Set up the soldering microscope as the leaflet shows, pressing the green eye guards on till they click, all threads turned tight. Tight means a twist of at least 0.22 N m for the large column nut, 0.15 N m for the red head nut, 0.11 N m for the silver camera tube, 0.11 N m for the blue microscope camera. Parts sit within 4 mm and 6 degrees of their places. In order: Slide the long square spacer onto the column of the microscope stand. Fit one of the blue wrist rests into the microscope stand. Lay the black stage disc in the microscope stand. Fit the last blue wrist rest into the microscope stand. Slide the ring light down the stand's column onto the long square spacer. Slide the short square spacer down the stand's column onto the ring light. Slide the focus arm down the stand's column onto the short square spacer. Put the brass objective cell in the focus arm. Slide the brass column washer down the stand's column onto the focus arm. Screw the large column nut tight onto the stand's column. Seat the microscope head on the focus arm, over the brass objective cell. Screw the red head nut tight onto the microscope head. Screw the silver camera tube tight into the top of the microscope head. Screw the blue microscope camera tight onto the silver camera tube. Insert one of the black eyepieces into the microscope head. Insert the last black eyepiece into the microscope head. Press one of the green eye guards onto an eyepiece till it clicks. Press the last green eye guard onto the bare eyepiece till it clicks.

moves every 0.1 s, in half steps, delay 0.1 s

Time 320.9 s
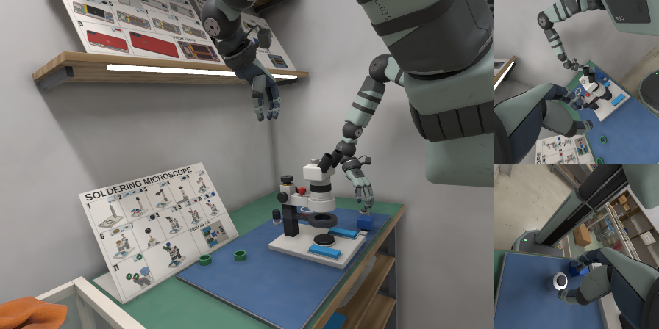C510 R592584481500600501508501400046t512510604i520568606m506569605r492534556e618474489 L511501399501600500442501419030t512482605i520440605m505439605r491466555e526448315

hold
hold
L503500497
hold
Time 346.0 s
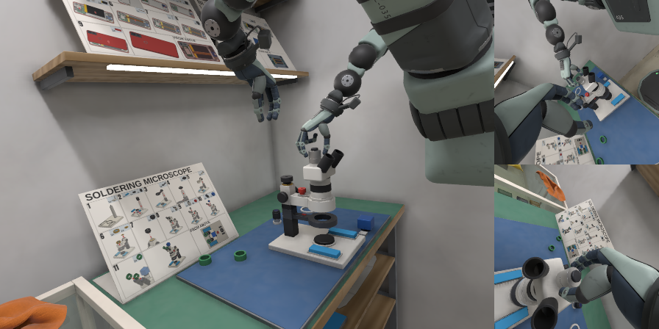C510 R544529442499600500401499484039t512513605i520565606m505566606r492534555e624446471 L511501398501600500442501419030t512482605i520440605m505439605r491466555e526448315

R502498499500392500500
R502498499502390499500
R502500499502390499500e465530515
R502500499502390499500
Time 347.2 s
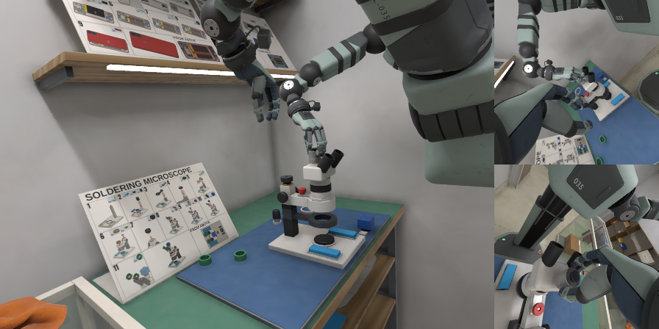C510 R544529442498600501528501404039t512513605i520565606m505566606r492534555e603453467 L511501398501600500442501419030t512482605i520440605m505439605r491466555e526448315

hold
hold
hold
hold
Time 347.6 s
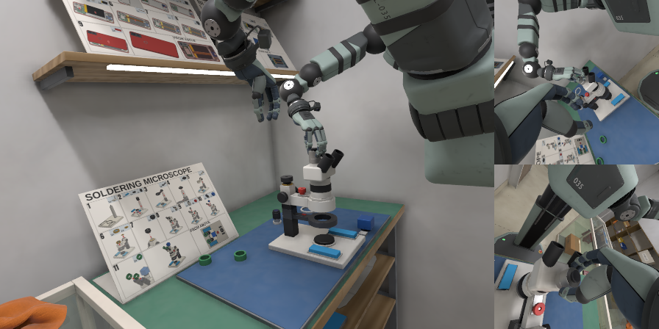C510 R544530442499600501527501404039t512513605i520565606m505566606r492534555e603453467 L510501398501600500442501419030t512482605i520440605m505439605r491466555e526448315

R504500499
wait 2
Rt500501500i500499500m500499500
Rt500505500i500495500m500495500
Rm500494500
Rt500505500i500494500m500494500
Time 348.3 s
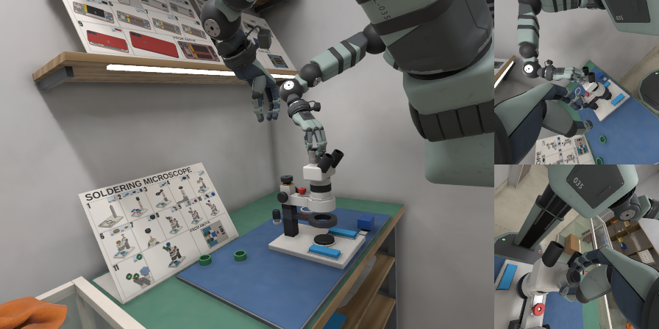C510 R544530442499600501527501404032t512517605i520561606m505561606r492534555e603453467 L510501398501600500442501419030t512482605i520440605m505439605r491466555e526448315

Rt500500499i500494500m500494500
Rt500499500i500496500m500494500
Rt501506499i500497499m500497499
Rt501514498i499495499m500496498r500500498
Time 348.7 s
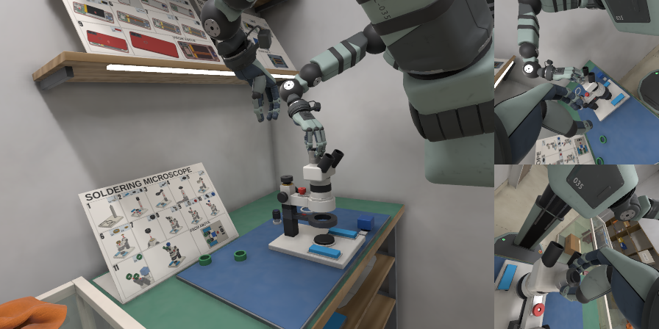C510 R544530441499600501527501404030t512516605i520558606m505558606r492534555e603453467 L511501398501600500442501419030t512482605i520440605m505439605r491466555e526448315

Rt502521495i499493498m500494497
R502498501500516500500t502519496i499492498m500493497r500500497
R504498499500540500500t502518495i499490497m500491496
R504498499498566501500r500500498
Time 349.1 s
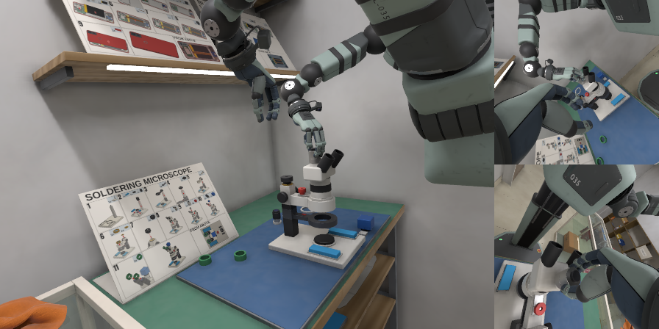C510 R544530442499600501507501400027t512518604i520558605m506558605r492534552e606454470 L510501398501600500442501419030t512482605i520440605m505439605r491466555e526448315

R504498501499590502500m499491497r500500498
R506498500501604502500e577510548
R506498498500608500500i498491498r500500498
R504500499498606501500
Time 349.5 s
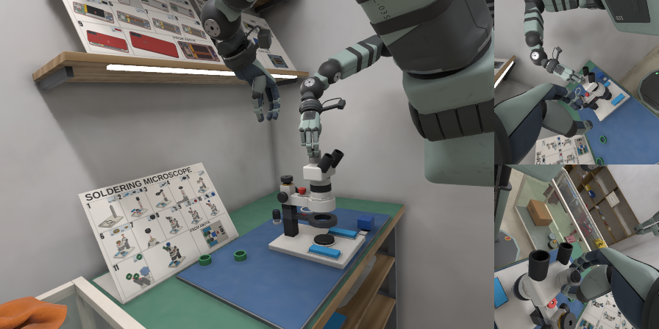C510 R544530442499600501436500423027t512519604i520558605m505558605r492534550e622455479 L511501398501600500442501419030t512482605i520440605m505439605r491466555e526448315

R504500499499606502500r500500498
R503498497500608500500
R503500497500608500500
R503500497500606500500r500501499
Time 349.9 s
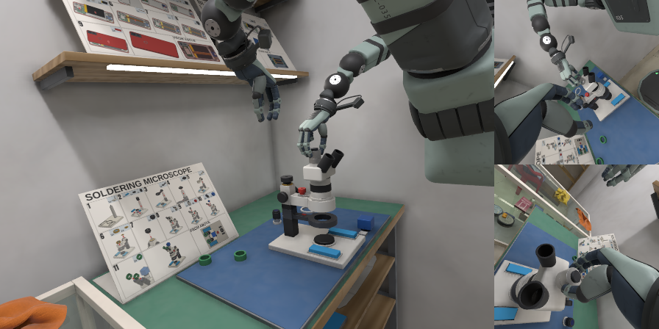C510 R544529442499600500402499482027t512519604i520559605m505558605r492534548e626448474 L511501398501600500442501419030t512482605i520440605m505439605r491466555e526448315

R503498497500604500500e446446411
R503500497500604500500
R503500497501606502500
R503498497500608500500t503517496r500501499
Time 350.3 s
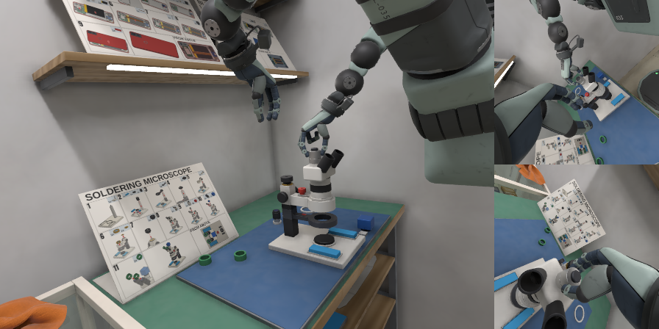C510 R544530441498600499423499563027t512519604i520559606m505559605r492535548e613438452 L511501398501600500442501419030t512482605i520440605m505439605r491466555e526448315

R503498497500608500500
R504498499500608500500
R504498499500608500500e428532430
R503498497500588500500
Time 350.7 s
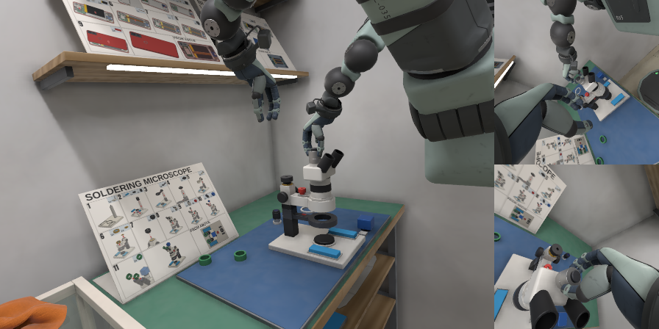C510 R544530441498600500490500599027t513519604i520559606m504558605r492536547e598440433 L510501398501600500442501419030t512482605i520440605m505439605r491466555e526448315

R503500497500552500500
R503498497500524500500e478516495
R503498497
hold
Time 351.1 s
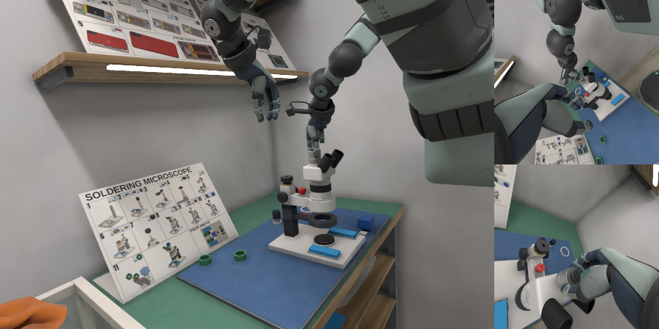C510 R544530441498600500506500600027t513519604i520559606m504558605r492536547e593443430 L511501398501600500442501419030t512482605i520440605m505439605r491466555e526448315

hold
Rt501516496
R502498499500498500500t501508499i499495499m500495499
R502498499500496500500t500499500i500501500m500499500
R503498497499490498500m500501500
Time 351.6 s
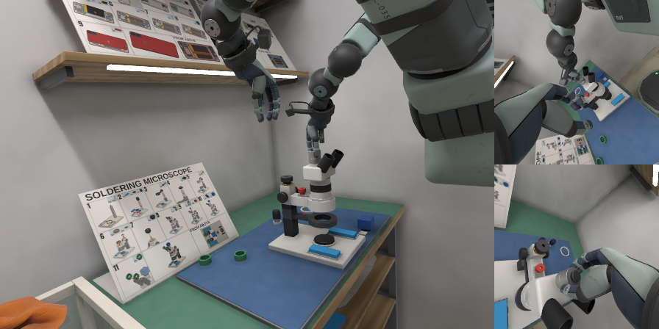C510 R544530441498600500505500600029t512518605i520560606m504559606r492536547e593443430 L511501398501600500442501419030t512482605i520440605m505439605r491466555e526448315

R503500497499482498500i500501500
R502500499500464500500t500499500m500501500
R502500499500442500500t500498500i500501500m500501500
R504498501500418500500t500495500i500505500m500505500r500500501
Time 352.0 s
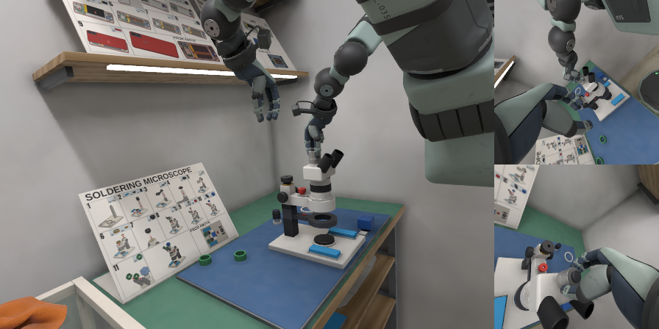C510 R544530441499600500479500598032t513517604i520561606m504561606r492536547e598440434 L510501398501600500442501419030t512482605i520440605m505439605r491466555e526448315

R506498500500402500500t500496500m501505499r500499504
R506498500500394500500t500498500i500503500r500499504
R504500501499392498500m501501499r500499505
R502500501499394498500r500499504e569532625
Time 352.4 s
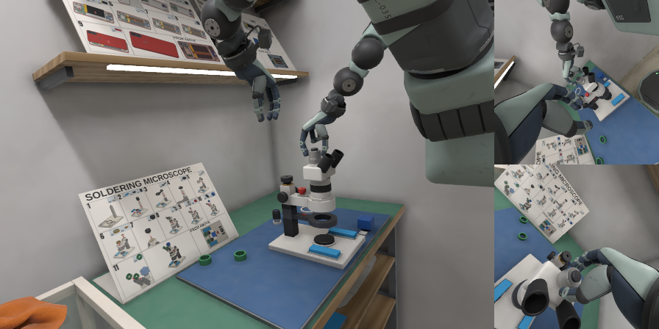C510 R544530441499600499412500547039t512513604i520566606m505566605r492534552e613438453 L511501398501600500442501419030t512482605i520440605m505439605r491466555e526448315

R502500501500396500500m500499500r500499504
R502500501502398499500
R504498499502398499500
R503498497502394499500
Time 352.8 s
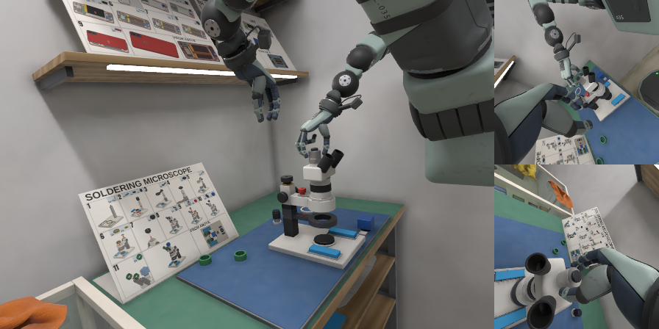C510 R544529442500600500404500474039t512513604i520566606m505565605r492534555e625449475 L511501399501600500442501419030t512482605i520440605m505439605r491466555e526448315

R502498499501392502500
R500498500501390502500e477536524
R502500499502390499500
R502500499502390499500
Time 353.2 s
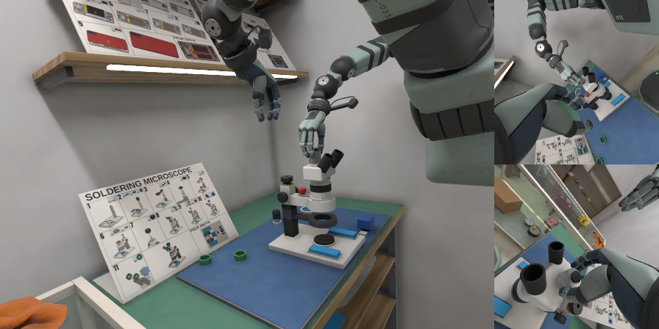C510 R544530442499600501444500417039t512513604i520566606m505565605r492534555e622456480 L511501399501600500442501419030t512482605i520440605m505439605r491466555e526448315

R502500499502394499500
R503498497500414500500
R505498497499438498500
R506498498502466499500
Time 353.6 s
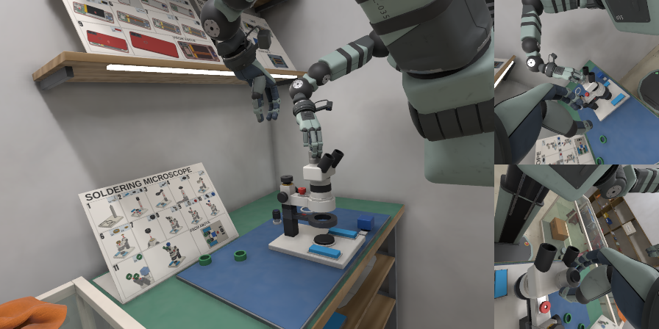C510 R544530442499600500508501400039t512513604i520566606m505565605r492534555e608455472 L510501398501600500442501419030t512482605i520440605m505439605r491466555e526448315

hold
hold
hold
R502500501
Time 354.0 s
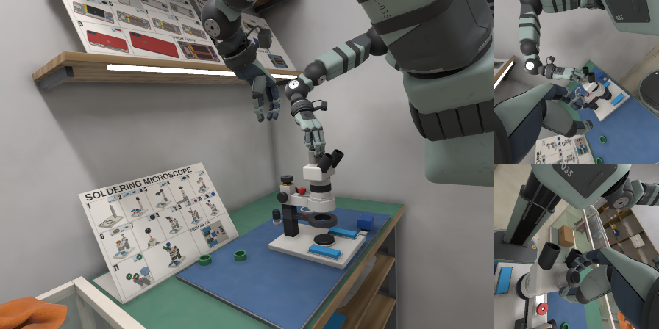C510 R544530442498600501510501401039t512513604i520566606m505565605r492534555e607454471 L511501398501600500442501419030t512482605i520440605m505439605r491466555e526448315

hold
hold
hold
R504500501
hold
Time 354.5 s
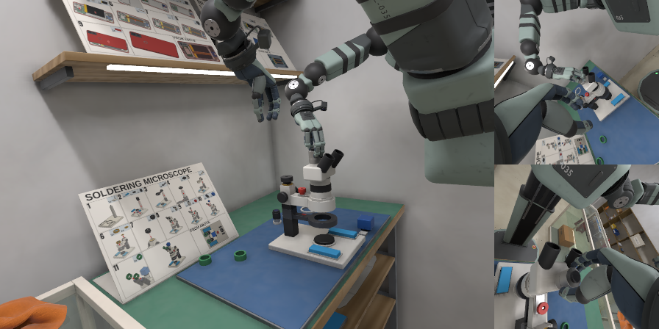C510 R544530442499600501510501401039t512513604i520566606m505565605r492534555e607454471 L511501398501600500442501419030t512482605i520440605m505439605r491466555e526448315

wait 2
Rt500503500i500496499m500498500
Rt500505500i500494499m500495500
Rt500505500
Rt500504500i500496500m500495500
Rt500499500i500496500m500495500
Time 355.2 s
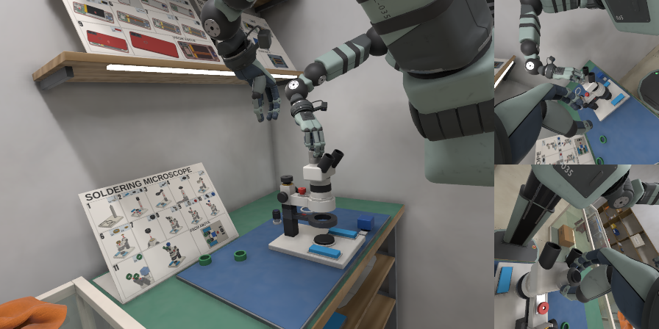C510 R544530442498600501510501401030t513517605i520559605m505560605r492534555e607454471 L511501398501600500442501419030t512482605i520440605m505439605r491466555e526448315

Rt500501500i500501500m500499500
Rt501509499i500498500m500497499r500500499
Rt501516497i499495499m500495498r500500497
R502498501498508501500t501514497i499495499
R502498499498530501500i499493499m500493498
R504500499500556500500t501513497m500492498r500500498
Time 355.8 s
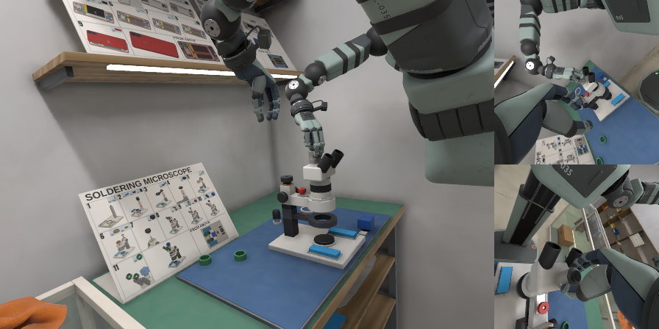C510 R544530442499600501500501400027t513519605i520559605m505560605r492534552e610455473 L510501398501600500442501419030t512482605i520440605m505439605r491466555e526448315

R504500499500582500500r500500498e561514542
R504498499500600500500r500500498
R504500499499606502500t501514497r500500498
R502500499499608502500t502516496i499493498m499492497r500500498
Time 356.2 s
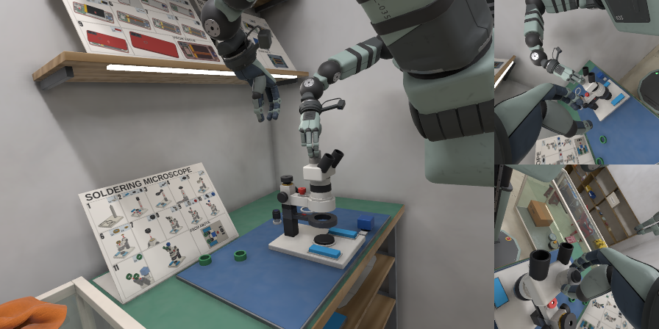C510 R544530442499600501436500423027t512519605i520559605m505559605r492534550e623456480 L511501398501600500442501419030t512482605i520440605m505439605r491466555e526448315

R502500499498606501500t502518495i499492498m499491497r500501498
R502500499500606500500e501466471
R502500499500606500500r500501499
R502500499500604500500i499491498
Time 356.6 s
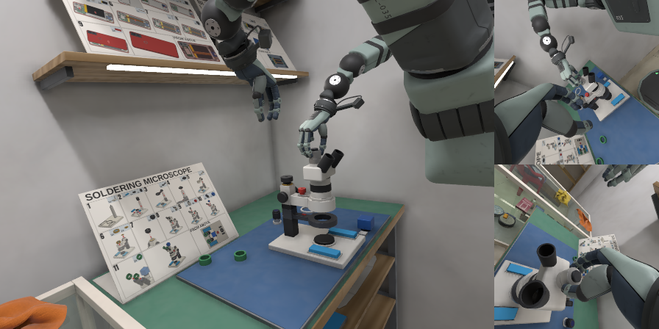C510 R544530442499600500400499490027t512520604i520559605m505559605r492535548e625449474 L511501398501600500442501419030t512482605i520440605m505439605r491466555e526448315

R502498499501602502500
R502498499501604502500r500501499e428454389
R502498499499606502500
R502498501499608502500
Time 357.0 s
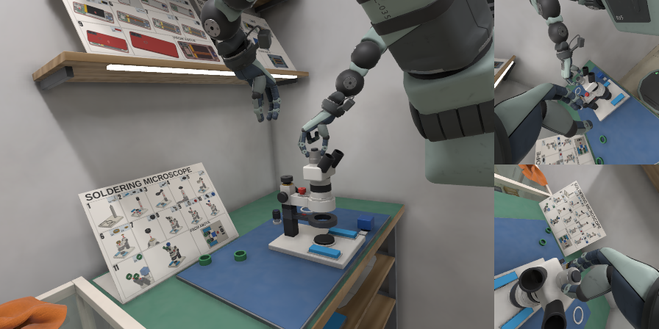C510 R544530441499600500421499562027t512520604i520559605m505559605r492536547e611439451 L510501398501600500442501419030t512482605i520440605m505439605r491466555e526448315

R502498501499608502500
R502498501499606502500
R502498501499598502500
R504498501498580501500
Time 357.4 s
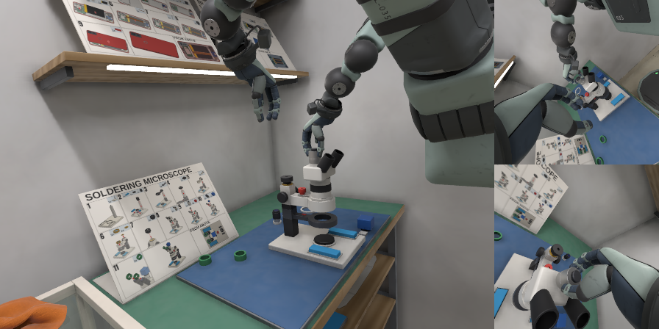C510 R544530441499600500487500599027t512520604i520559605m505559605r492536547e597441433 L510501398501600500442501419030t512482605i520440605m505439605r491466555e526448315

R504498499500544500500
R504498499500514500500
hold
hold
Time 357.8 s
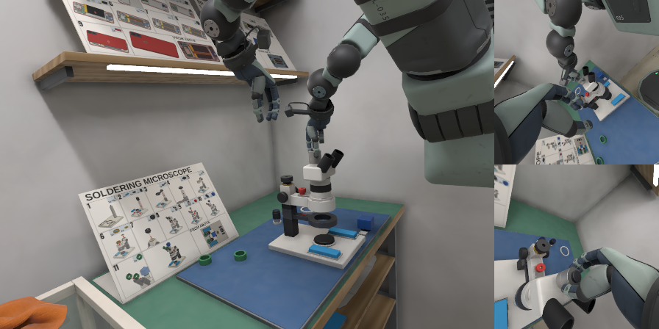C510 R544530441499600500507500600027t512520604i520559605m505559605r492536547e593443430 L510501398501600500442501419030t512482605i520440605m505439605r491466555e526448315

R504498501500498500500t502512498i499494499m500493498
R504498501500496500500t500504500i500498500m500498500
R504498499500490500500t499500500i500501500m500501500e501500512
R504498499500482500500t499500500e504496515
